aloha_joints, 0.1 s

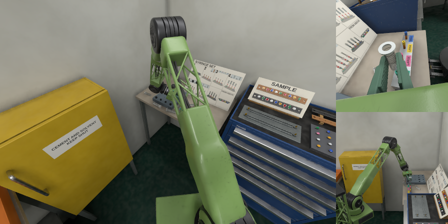R joints -14 52 101 -49 87 -22, 775 -12 119, -35 -87 -35, -93 38 0, 18. Torso joints 616. Base. Head -5 44. Camera 22 187 741, 72 -6 -69, -9 -100 0
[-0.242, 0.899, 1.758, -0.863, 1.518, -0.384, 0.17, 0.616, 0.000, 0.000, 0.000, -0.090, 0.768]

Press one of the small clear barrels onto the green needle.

[-0.241, 0.899, 1.759, -0.863, 1.517, -0.384, 0.00, 0.616, 0.000, 0.000, 0.000, -0.091, 0.768]
